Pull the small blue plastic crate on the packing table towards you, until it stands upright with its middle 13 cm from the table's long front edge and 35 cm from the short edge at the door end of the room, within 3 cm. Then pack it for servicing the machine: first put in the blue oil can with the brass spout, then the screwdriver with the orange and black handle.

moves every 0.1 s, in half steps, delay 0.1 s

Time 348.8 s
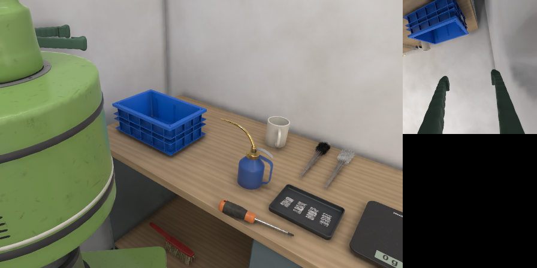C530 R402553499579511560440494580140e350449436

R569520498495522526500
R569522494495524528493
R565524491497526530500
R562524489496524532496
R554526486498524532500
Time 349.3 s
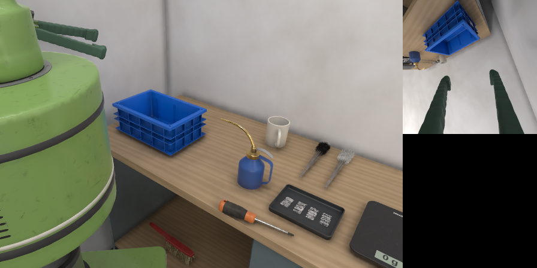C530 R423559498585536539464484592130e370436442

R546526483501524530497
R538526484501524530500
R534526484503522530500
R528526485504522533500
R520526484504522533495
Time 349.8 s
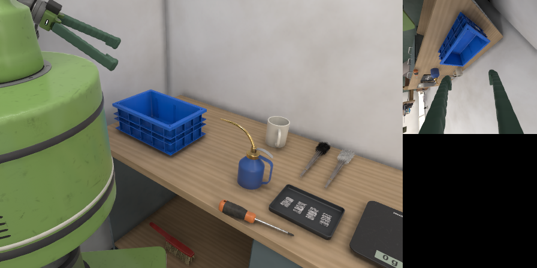C530 R433566495578557523488477597126e383429442

R512524487505522531500
R505524491507522531496
R501524494509522531500
R496522496511522531497
R490520499511522531500
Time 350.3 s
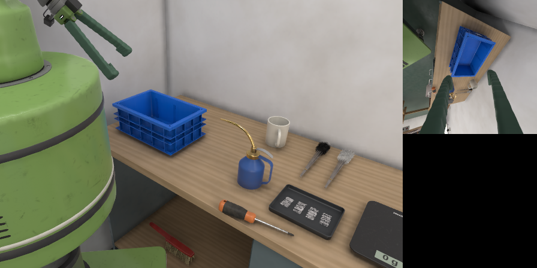C530 R436573492562577513516472595118e396422441

R486518502511520531497
R483516508513520532500
R479514512513522530500
R476512515515522530500
R473508521515520530494
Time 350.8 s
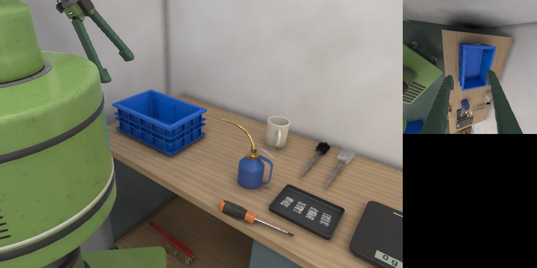C530 R432578493540591512543470585112e406417438

R473506525515520528500
R471504529517522528496
R470504533519522528500
R472500537519522526497
R471498541517522526500
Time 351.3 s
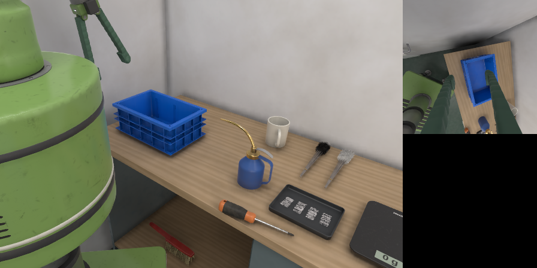C530 R424579501516596522569473567102e413415436

R471496543519522526496
R475496545519522524500
R477494546519524524497
R478494548520524522500
R482496550520524522497
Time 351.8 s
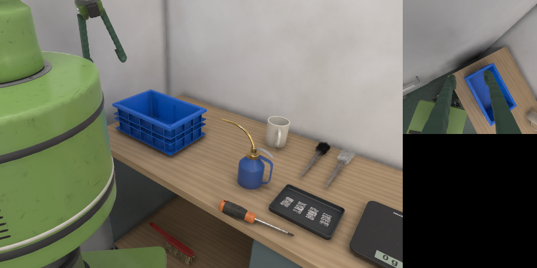C530 R417578514501593537587481545093e416416437

R486496551522526521500
R488494549522526521497
R493496547520528518500
R497500548520528516496
R503504545521530514500
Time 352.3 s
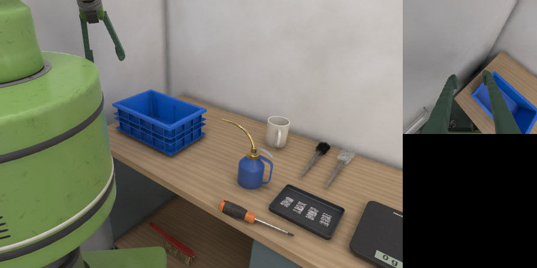C530 R414577526496585552597492522087e416419441

R508508539519530514497
R512512534519532512500
R515518528517534510496
R518526520515534508500
R523532511516536504496
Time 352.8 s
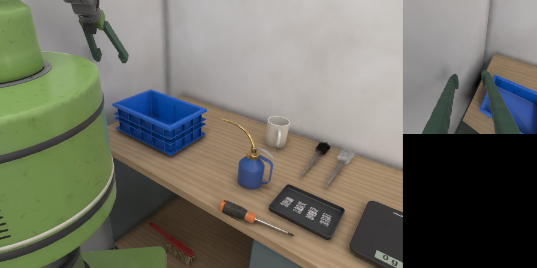C530 R416580536504575566600503491076e414427448

R528538497514536502500
R530544485512536497496
R533550472511538495500
R535554458509536491497
R532550449505532489500
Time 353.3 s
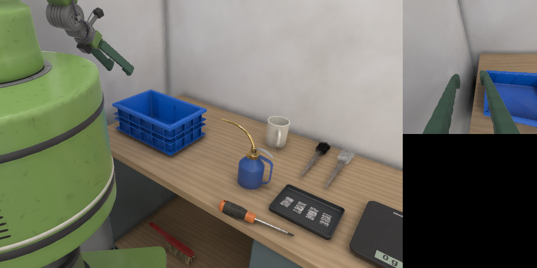C530 R425592533529566569589507456067e402444459

R528544447503528488500
R522534452501522490500
R516526464501516492500
R510514479501508494500
hold
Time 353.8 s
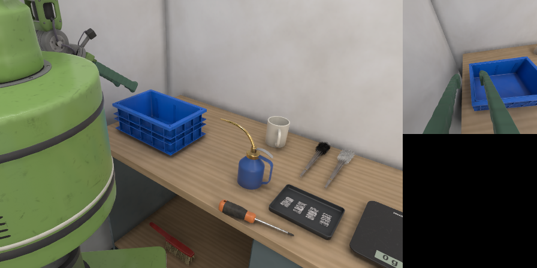C530 R431602521548561563579501439065e393456463

hold
hold
R503516510500500500485
R510534521
R517548528
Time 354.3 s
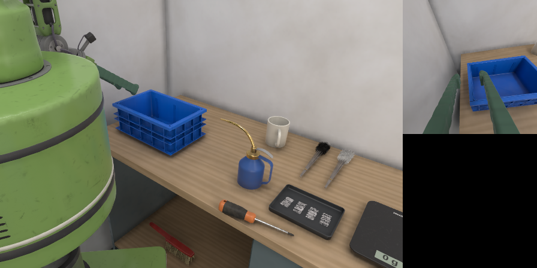C530 R432604522549560563579500438065e393457463

R521552529
R519548524
R516540522500500502500
R514530516
R511520511
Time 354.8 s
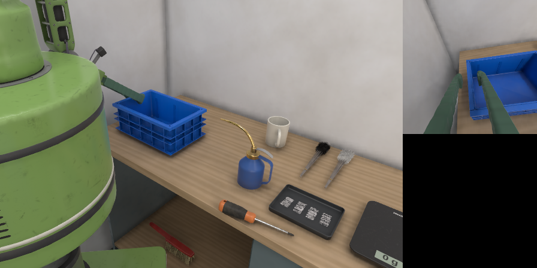C530 R437617529549561562578500438050e397470469

R504512504
R500504502
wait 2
R500500500500500500460
R500500500500500500460
R500500500500500500460
hold
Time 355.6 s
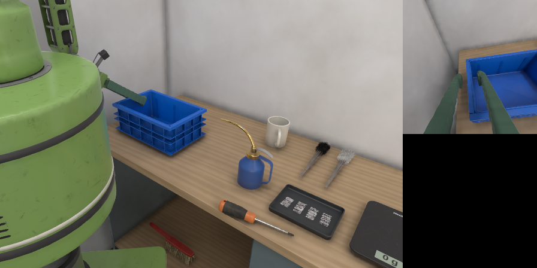C530 R438619530549561562578500438050e399473469

hold
R500500500500500500460
R500500500500500500462
hold
hold
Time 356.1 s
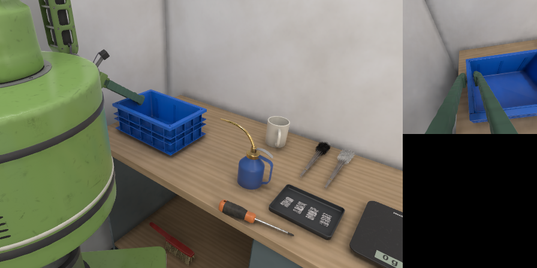C530 R438619530549561562578500438016e399473469

hold
hold
hold
hold
hold
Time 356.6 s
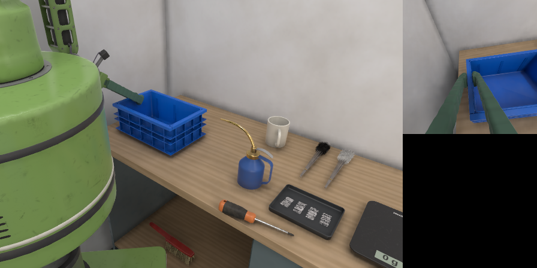C530 R438619530549561562578500438015e399473469

R506500487
R511500471
R521500456500502500500
R526500445500504500500
R530500433
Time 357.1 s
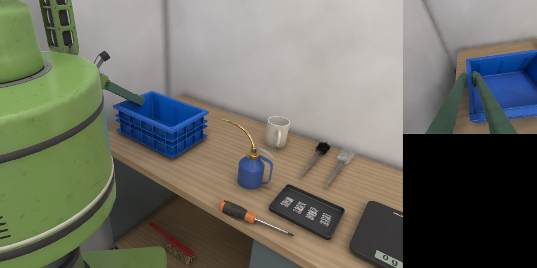C530 R440619525549561563579500438015e400472470

R532498427
R535500425
R532500429
R529500439
R524500450
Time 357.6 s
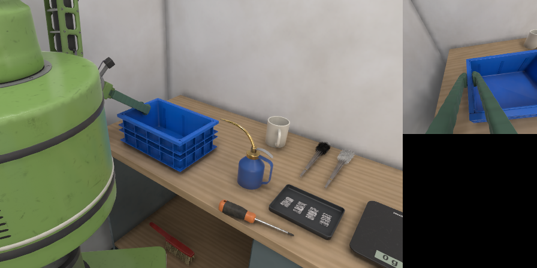C530 R449619506549561563579501438015e407474471

R518500462
R513498473
R506498485
hold
hold
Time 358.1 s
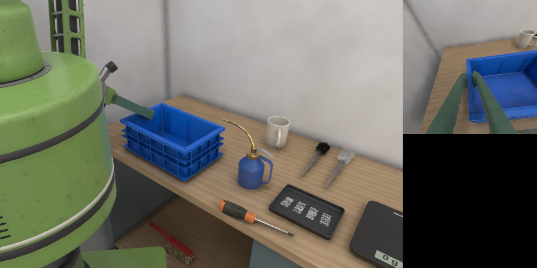C530 R453619497549561562578501437015e411476471

hold
R500500500500502500529
hold
R498498500
R498498500500500500500
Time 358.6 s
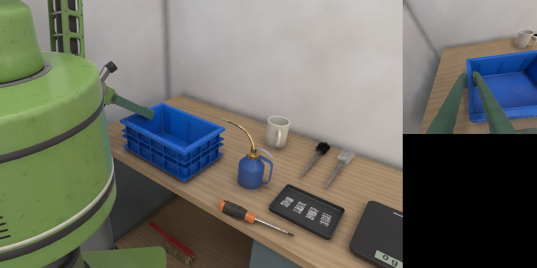C530 R453619497550561562578500437015e410476471

hold
hold
hold
hold
hold
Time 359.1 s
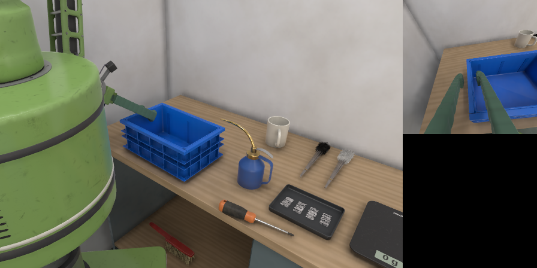C530 R453619497550561562578500437044e410475471

hold
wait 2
R502480498
R506458497500504500540
R517440490500510500540
R528436481498518500540
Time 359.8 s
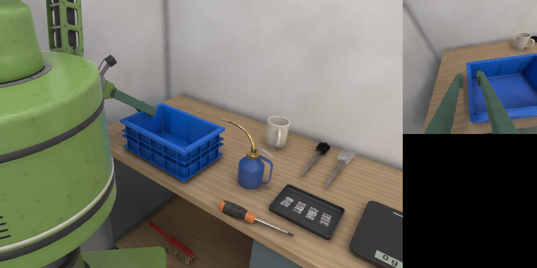C530 R455611496552561560575500434044e410467469

R544446471498528502540
R552462464498536502540
R559476460498538502540
R559486460498540502540
R559490458498540502535
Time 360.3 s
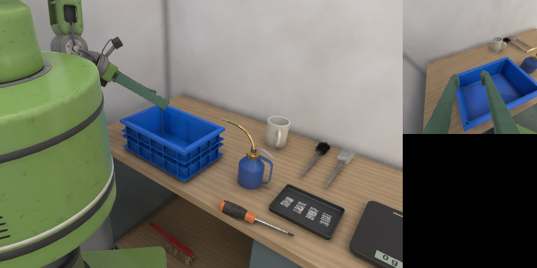C530 R469601486566563540551500414082e414453464

R559490460498540502500
R559490458498540502500
R559490460498538502500
R557490460500538502500
R557488460500538502500
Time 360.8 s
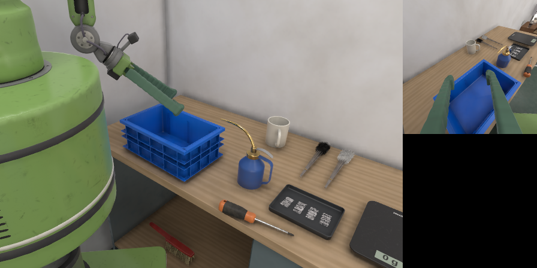C530 R485598475574566513517500402108e423448462

R557488460500538504500
R557490458500540504500
R557490458500540502500
R557490460500538502500
R557490460500538502500
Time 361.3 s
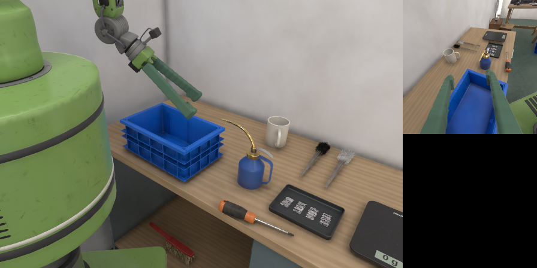C530 R499596465573568489484500401108e434445458

R557488460500538502500
R555488460500538502500
R553490462502536502500
R548492465502532502500
R542492470500528500500
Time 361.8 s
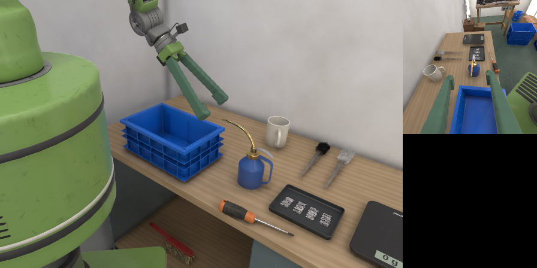C530 R515593453561571464448500414108e452444453

R533494478500522500500
R524496485500516500500
R513496489
R502498496500502500500
hold
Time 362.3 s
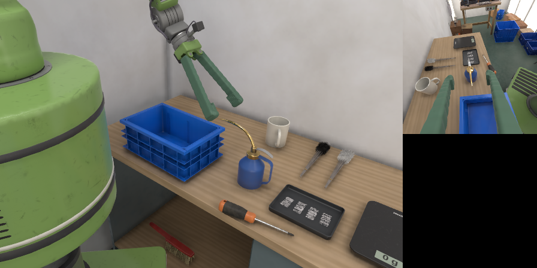C530 R521592449555571456438500422108e457445451

hold
R511516493500500498496
R520534484
R527550479500500500500
R531558475
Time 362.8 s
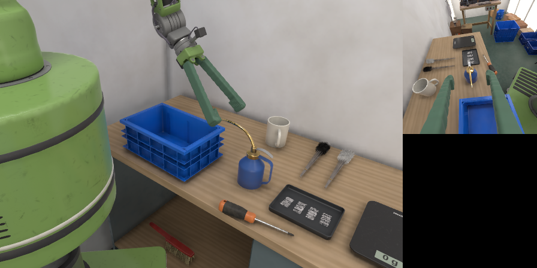C530 R524598447555571456437500422104e461450452

R534564470
R536568470
R538570470502500500500
R536568470
R533564472
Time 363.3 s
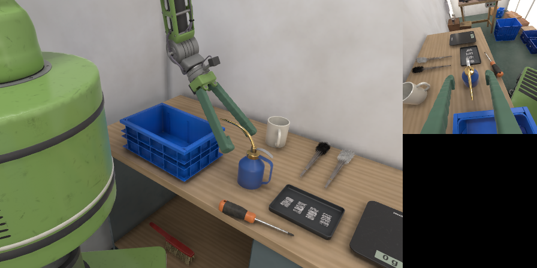C530 R533615439555571455437500422104e470463452

R531558473
R527550479
R520540484
R513528487
R511520491
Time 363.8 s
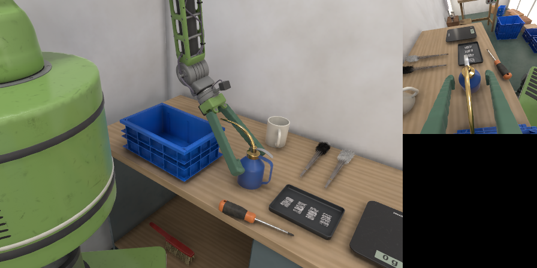C530 R541629433555571456437500422104e479477450

R507512495
hold
hold
hold
R500500500500500500460
R500500500500500500460
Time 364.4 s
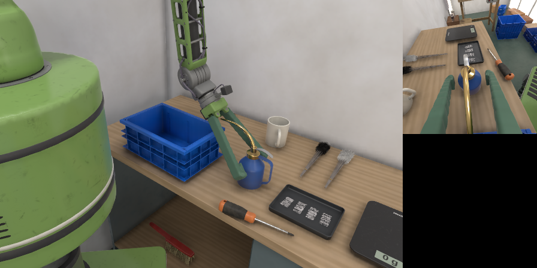C530 R542631432555571456437500422104e480479449

R500500500500500500460
hold
hold
R500500500500500500460
R500500500500500500460
R500500500500500500460
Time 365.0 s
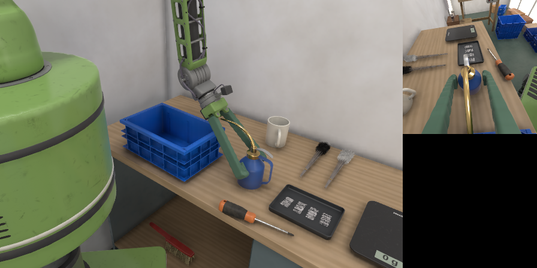C530 R542631432555571456437500422081e480479449

R500500500500500500460
R498500500500500500490
R500500500500500500490
R500500500500500500490
hold
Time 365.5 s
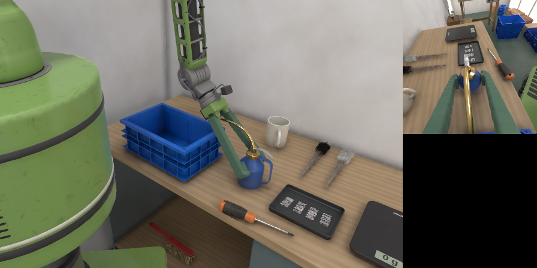C530 R542631432555571456437500422075e480479449

hold
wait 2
R500482500
R498464500
R496444504
R491428505
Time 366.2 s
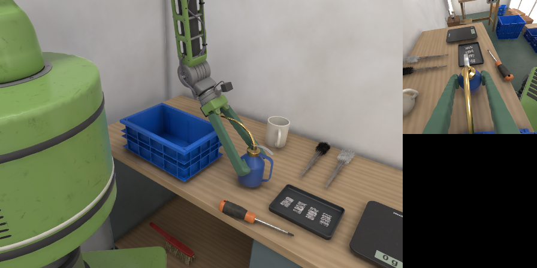C530 R541627432555571456438500422075e480475449

R483414510498498500500
R470406517498494500500
R453410527498492500500
R438422535498490500500
R425442544498488500500
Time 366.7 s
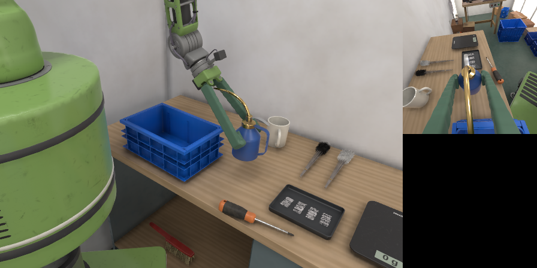C530 R535605436557571459441501419075e471453447

R416462549498486500500
R410480552498484500500
R407494554500484500500
R409500554500484500500
R416504549500484502500
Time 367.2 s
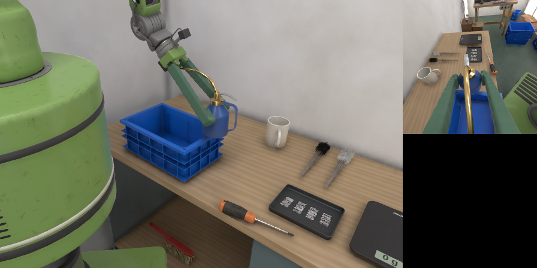C530 R512596450563570467454500411075e450444453

R427506542500486502500
R440506535500490502500
R455510527500492502500
R468512518502494500500
R483506510
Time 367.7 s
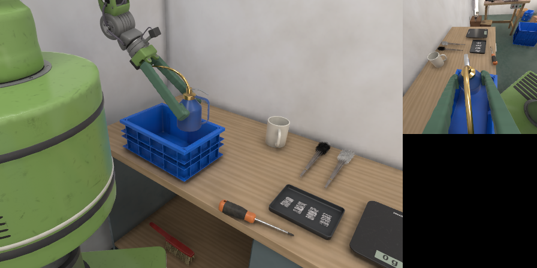C530 R493597460566571474464500407075e434445459

hold
R500500500500500502500
hold
hold
R500516500
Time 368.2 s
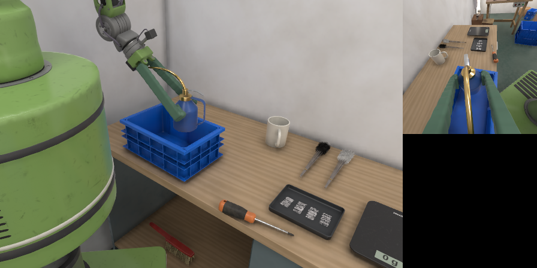C530 R491598461566571476466500406075e432446459

R500536500
R500554500
R498562500
R500566500
R500566500
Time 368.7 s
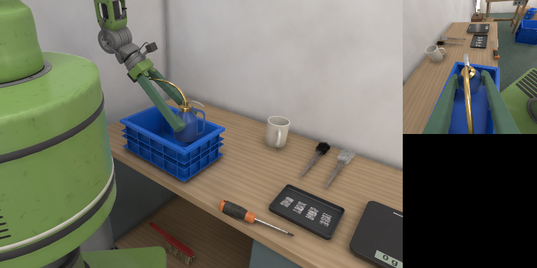C530 R491611461566571475465500406075e433460466

R498560500
R498552500
R498542500
R500534500
R500526502
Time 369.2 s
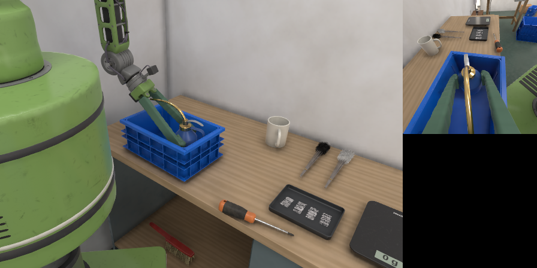C530 R491626461566571476466500406075e434473469

R498516500
R498508500
hold
hold
R500500500500500500519
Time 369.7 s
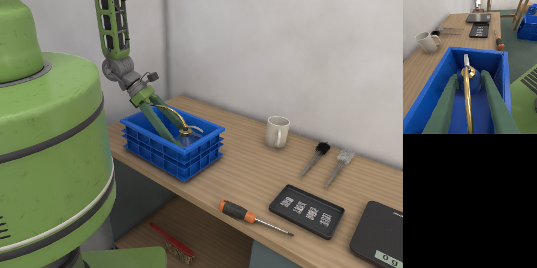C530 R491630461566571476466500406075e434475470

hold
hold
hold
hold
hold
hold
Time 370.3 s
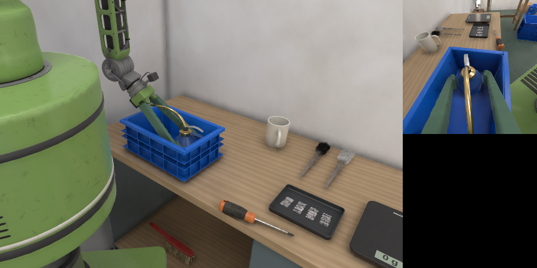C530 R491630461566571476466500406094e434475470

hold
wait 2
R500480500
R500458500
R502438496
R505424493
